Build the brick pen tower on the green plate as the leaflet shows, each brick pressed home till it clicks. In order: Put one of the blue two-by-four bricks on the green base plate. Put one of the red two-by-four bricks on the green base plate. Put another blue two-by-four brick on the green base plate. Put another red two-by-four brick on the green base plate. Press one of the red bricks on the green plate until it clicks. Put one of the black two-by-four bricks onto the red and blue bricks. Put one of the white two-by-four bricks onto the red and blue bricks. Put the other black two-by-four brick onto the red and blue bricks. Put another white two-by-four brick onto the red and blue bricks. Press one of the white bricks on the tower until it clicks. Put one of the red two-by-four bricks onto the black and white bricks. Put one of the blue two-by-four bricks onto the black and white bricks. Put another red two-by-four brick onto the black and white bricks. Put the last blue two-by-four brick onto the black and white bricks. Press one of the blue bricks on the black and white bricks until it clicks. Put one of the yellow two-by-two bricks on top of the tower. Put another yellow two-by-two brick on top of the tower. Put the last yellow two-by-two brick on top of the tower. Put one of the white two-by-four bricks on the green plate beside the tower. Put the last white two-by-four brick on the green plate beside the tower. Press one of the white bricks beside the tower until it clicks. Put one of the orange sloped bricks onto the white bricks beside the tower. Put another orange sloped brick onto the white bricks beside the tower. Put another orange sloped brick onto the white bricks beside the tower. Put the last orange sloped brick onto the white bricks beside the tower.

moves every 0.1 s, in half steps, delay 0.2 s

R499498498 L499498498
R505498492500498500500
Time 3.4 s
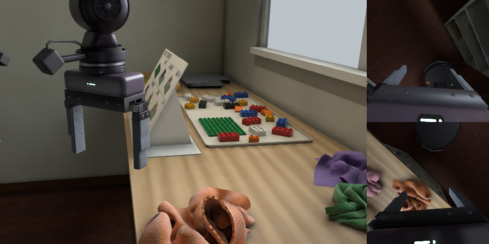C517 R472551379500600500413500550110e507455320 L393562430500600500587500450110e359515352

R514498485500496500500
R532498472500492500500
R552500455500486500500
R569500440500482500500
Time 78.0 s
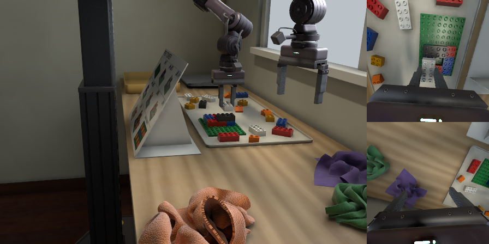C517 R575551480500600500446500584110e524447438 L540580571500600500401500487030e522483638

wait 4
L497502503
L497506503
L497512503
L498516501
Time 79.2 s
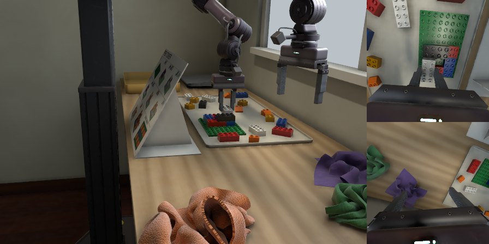C517 R575551480500600500446500584110e524447438 L540584571500600500401500487030e521485637

L498506501
L498510501
L498512501
L498516501
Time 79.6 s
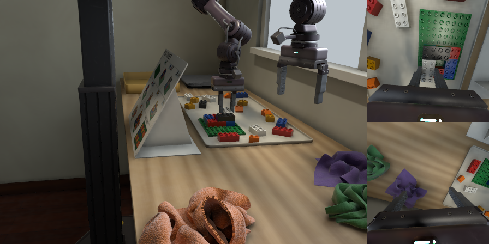C517 R575551480500600500446500584110e524447438 L540586571500600500401500486030e521486636

L498520501500500500500
L498524501
hold
hold
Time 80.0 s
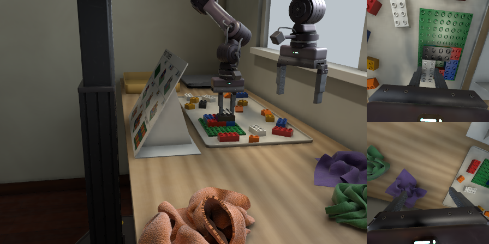C517 R575551480500600500446500584110e524447438 L540587571500600500401500486031e521486636

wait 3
L498510501
L498502501500500500510
L498500501
hold
hold
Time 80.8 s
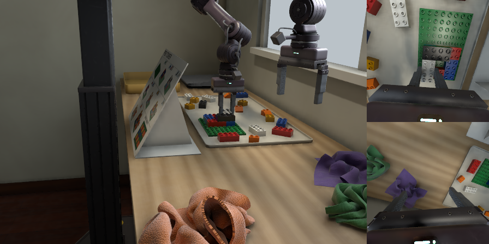C517 R575551480499600500446499584110e524448438 L540587571500600500401500486030e521486636

hold
L498498501
hold
hold
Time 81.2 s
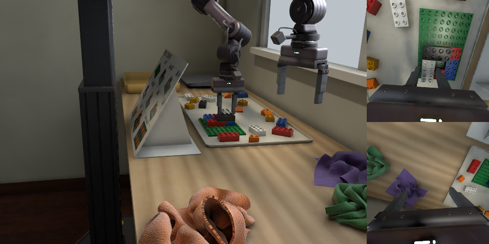C517 R575551480500600500446500584110e524447438 L540587571500600500401500486040e521486636

hold
L498486501
L496472505
L492462521498502499500
L484460543500506500505
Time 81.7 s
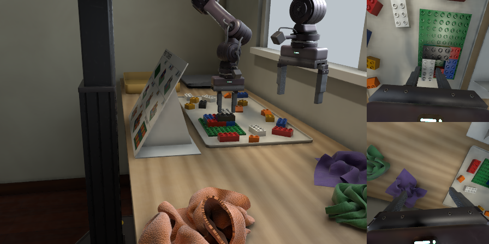C517 R575551480500600500446500584110e524447438 L540585571500600500401500486040e521486636

L476472572500510500500
L468490593500512500500e469470581
L466504601500512500500e461468580
L466512601500514500500
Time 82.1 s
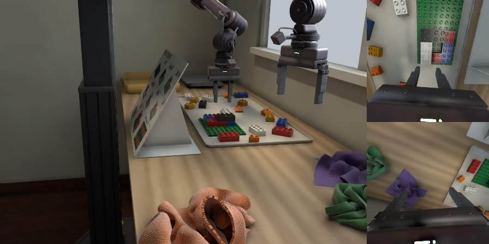C517 R575551480499600500446499584110e524447438 L536578583500600500400500492043e518481647

L466516599500514500500
L468518599500512500500
L468516599500512500500
L467516597500514500500
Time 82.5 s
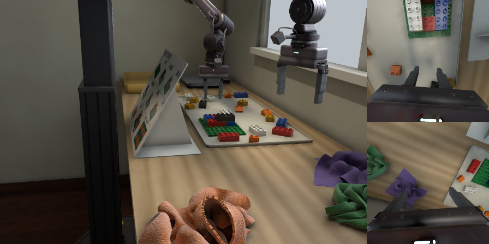C517 R575551480500600500446500584110e524447438 L530580602500600500400500501045e507475665

L470514585500512500500e452470539
L475512568500508500500e463476527
L485508548500506500500e474484518
L490504528500504500500
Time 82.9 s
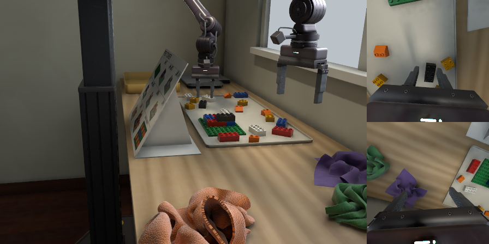C517 R575551480500600500446500584110e524447438 L523584625500600500401500511045e494468676

L494502513
hold
hold
hold
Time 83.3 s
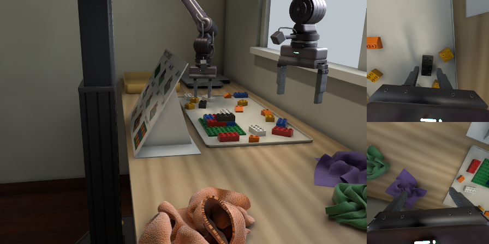C517 R575551480499600500446500584110e524447438 L521585630500600500401500514045e490466679

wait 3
L501500498
hold
L498498499
hold
hold
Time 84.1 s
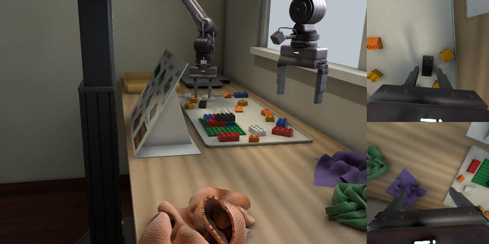C517 R575551480499600500446500584110e524447438 L521585630500600500401500514045e490466679

L499510502
L499520502
L500526500
L499530502
L498524499
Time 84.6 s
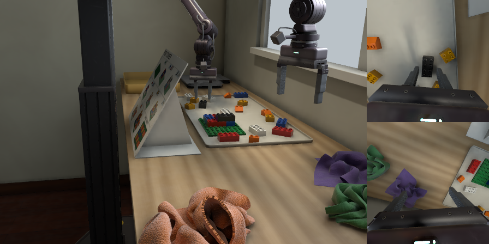C517 R575551480500600500446500584110e524447438 L521587630500600500401500514045e491467678

L498516499
L498508501
hold
hold
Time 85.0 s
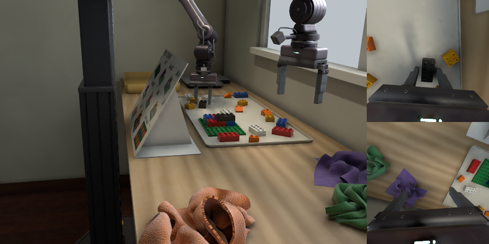C517 R575551480500600500446500584110e524447438 L522593630500600500401500514045e492470676

L498500499500500500460
L500500500500500500460
L499498502500500500460
hold
hold
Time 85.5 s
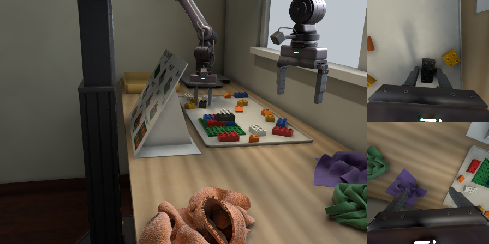C517 R575551480500600500446500584110e524447438 L521593630500600500401500514045e492471676

L498500499501500498467
hold
hold
hold
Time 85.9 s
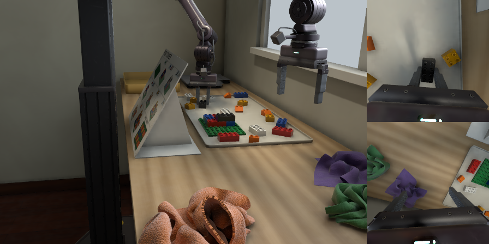C517 R575551480500600500446500584110e524447438 L522593630500600500401500513030e492470676

hold
L497490497500502500500
L499478489500508500500
L502468469500520500500
L504462447500534500500
L508462427500548500500e551500475
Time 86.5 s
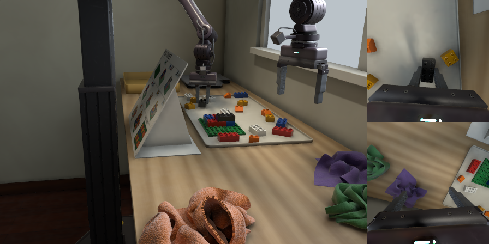C517 R575551480499600500446500584110e524447438 L522591629500600500401500516030e492469677

L508468413500556500500e565506462
L509476409500560500500e570510451
L507480407500560500500
L509482407500560500500
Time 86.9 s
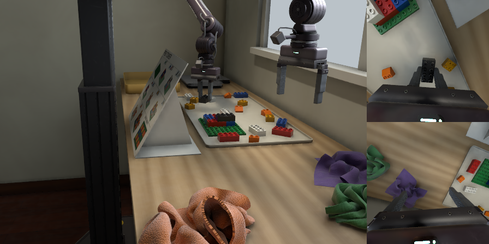C517 R575551480500600500446500584110e524447438 L523583614500600500413500549030e501469672

L507484407500562500500
L507488407500560500500
L508490411500556500500
L506496425500550500500
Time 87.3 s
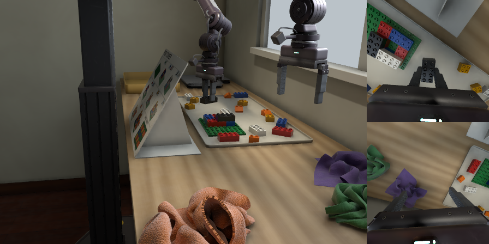C517 R575551480500600500446500584110e524447438 L525579593500600500445500584030e516473657

L504502441500540500500
L502506463498524499500
L499508483498512499500
L497506495
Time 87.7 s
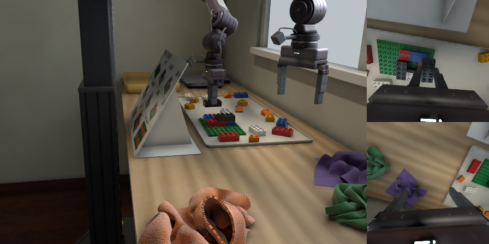C517 R575551480499600500446499584110e524447438 L527578575500600500481500598030e526475641

hold
hold
hold
hold
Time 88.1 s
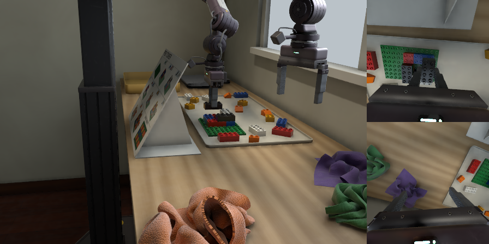C517 R575551480500600500446500584110e524447438 L528580573500600500486500599030e526475639

hold
L497500503
hold
L497498503
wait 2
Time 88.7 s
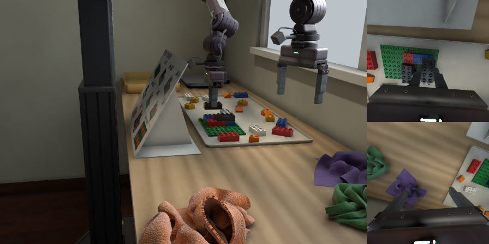C517 R575551480500600500446500584110e524447438 L527580573500600500486500599030e526475639

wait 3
L498502501
L496506501
L496512501
L498518501
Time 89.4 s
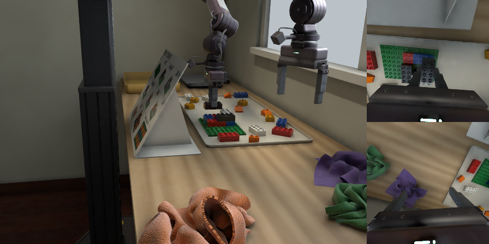C517 R575551480500600500446500584110e524447438 L527580573500600500486500599030e526475639

L499518502
L499514502e505500491
L499510502e505498491
L499506502e500502494
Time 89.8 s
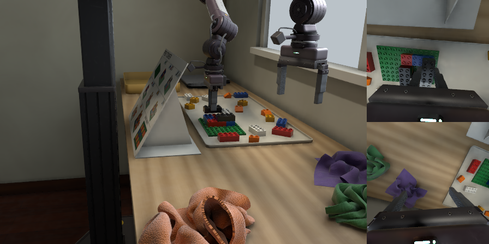C517 R575551480500600500446500584110e524447438 L527584573500600500486500599030e526477638

L498506499
L498510501
L498512501
L498516501
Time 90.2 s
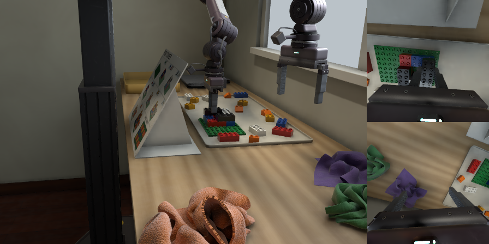C517 R575551480500600500446500584110e524447438 L528586573500600500486500599030e526477637

L498520501
L498520501
hold
hold
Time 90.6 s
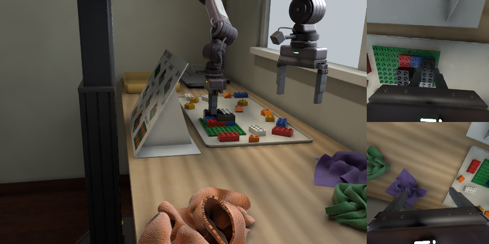C517 R575551480500600500446500584110e524447438 L527587573500600500486500599031e526478637

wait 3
L498510501500500500500
L498502501500500500510
L498500501
hold
hold
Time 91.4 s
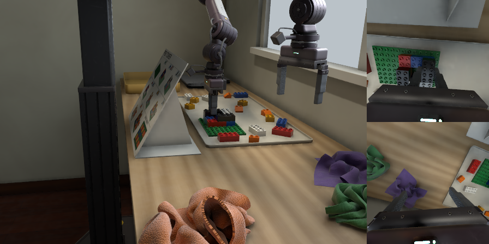C517 R575551480499600500446500584110e525447438 L527587573500600500486500599030e526478637

hold
hold
hold
hold
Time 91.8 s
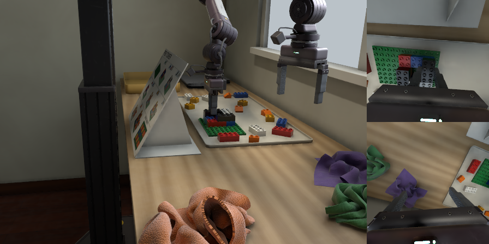C517 R575551480500600500446500584110e524447438 L527587573500600500486500599030e526478637

hold
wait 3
L499486502
L498470506500502500500
L498460522500508500500
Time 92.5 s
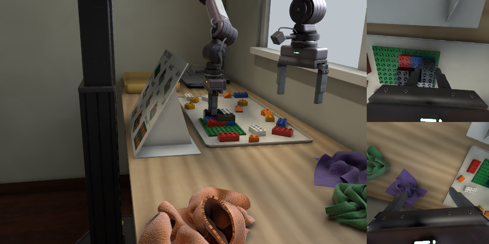C517 R575551480500600500446500584110e524447438 L527587573500600500486500599040e526478637

L497458547500516500505
L497470578500526500500
L497486599500536500500
L497498607500538500500
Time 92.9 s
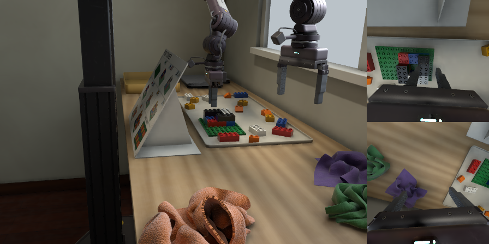C517 R575551480499600500446499584110e524447438 L528579578500600500493500600040e526472643

L497506607500538500500
L500510606500538500500e447474570
L500512606500540500500e433488569
L497514607500540500500e428490563
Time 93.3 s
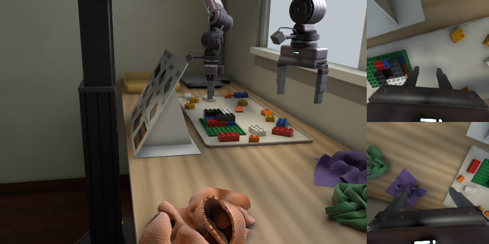C517 R575551480500600500446500584110e524447438 L527578601500600500521500598045e518463660

L497512609500538500500e427490554
L497512607500538500500e434488544
L497512607500540500500e438490535
L497512607500540500500
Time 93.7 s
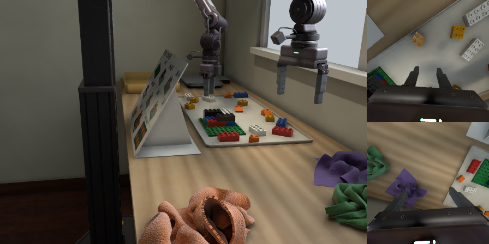C517 R575551480500600500446499584110e524447438 L528581625500600500548500588045e503460675

L498512603500538500500e459488520
L500510589501534498500e463496515
L499508572501526498500
L498504551500518500500
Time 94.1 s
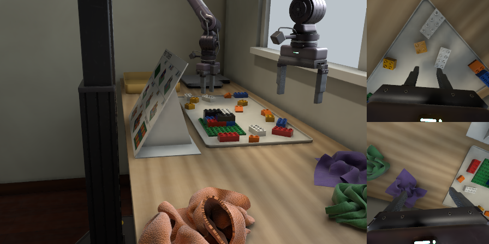C517 R575551480500600500446500584110e524447438 L527584648499600500572501569045e490457681

L498502531500512500500
L499500512
L499500502
hold
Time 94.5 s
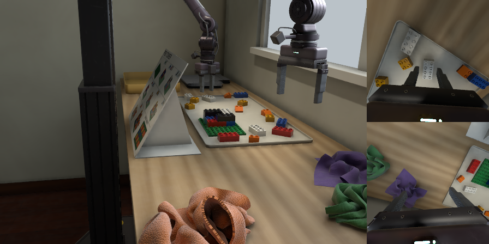C517 R575551480500600500446500584110e524447438 L527585661500600499582500557045e486456683

hold
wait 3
L499498498
hold
L499498498
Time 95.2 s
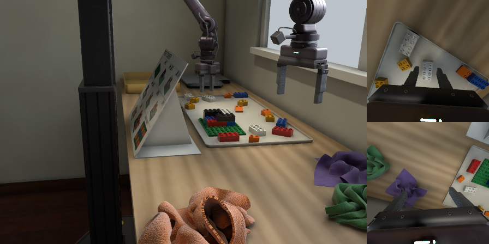C517 R575551480500600500446500584110e524447438 L527585661500600500582500557045e486457683

hold
L498500499
L498502499
L498508499
L499516498
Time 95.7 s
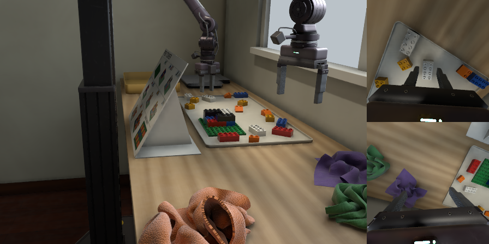C517 R575551480500600500446500584110e524447438 L527585661500600500582500557045e486457683

L498526499502502501500
L498530499
L498524499500500500500
L498516499
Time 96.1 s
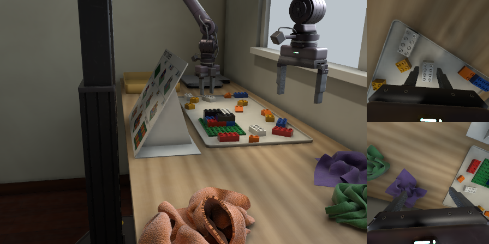C517 R575551480500600500446500584110e524447438 L527589660500600500582500557045e488459682

L498508499
hold
hold
L498498499500500500460
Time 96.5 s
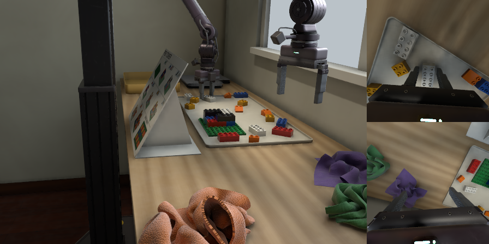C517 R575551480500600500446500584110e524447438 L527593660499600500582500557045e490461680

L498498499500500500460
L500498500500500500460
hold
L498500499501500498469
hold
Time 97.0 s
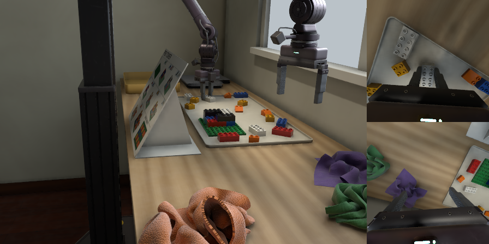C517 R575551480500600500446500584110e524447438 L528593660499600500582500557031e490461680

hold
hold
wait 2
L497488497
L497476489500502500500
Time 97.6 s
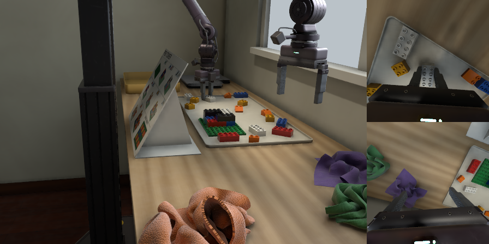C517 R575551480500600500446500584110e524447438 L528593660500600500582500557030e490461680

L499468465500506500500
L496464439500508500500
L496466416500510500500
L495476405499514502500
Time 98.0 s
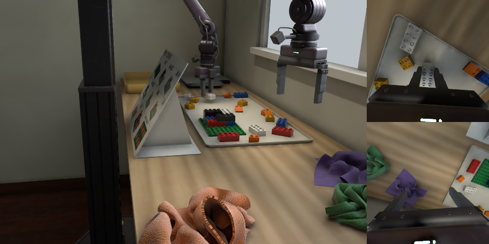C517 R575551480500600500446500584110e524447438 L527589657500600500584500555030e489459681

L497482399500514500500
L497486399500514500500e554514471
L495490399500514500500
L495490399500514500500
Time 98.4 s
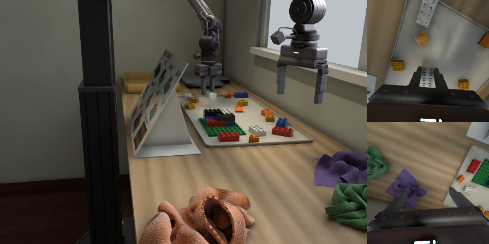C517 R575551480500600500446500584110e524447438 L527583633500600500589500546030e494460679

L494488401500514500500
L494490401498514499500
L495490399498514499500
L496490401500514500500
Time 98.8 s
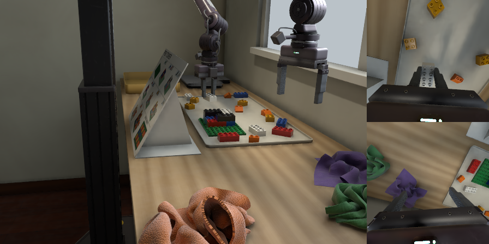C517 R575551480499600500446500584110e524447438 L526580611500600500593500536030e507465670

L496490401500514500500
L494490401500514500500
L494492401500514500500e549520414
L495494405500512500500
